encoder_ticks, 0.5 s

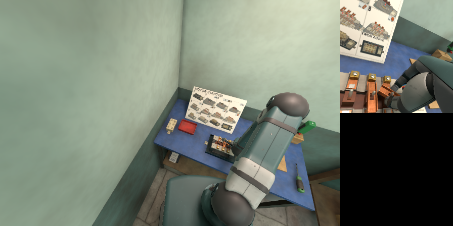R joints 33 56 129 -45 20, 447 -216 101, 19 13 -97, 66 -75 3, 4, tips 15 33 124, 15 60 126, 7 44 67. Torso joints 811. Base. Camera 15 180 956, 62 6 -78, 9 -100 0
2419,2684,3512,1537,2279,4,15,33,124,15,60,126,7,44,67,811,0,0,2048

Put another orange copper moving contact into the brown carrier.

2419,2690,3508,1534,2279,0,15,37,123,16,56,125,7,44,66,811,0,0,2048
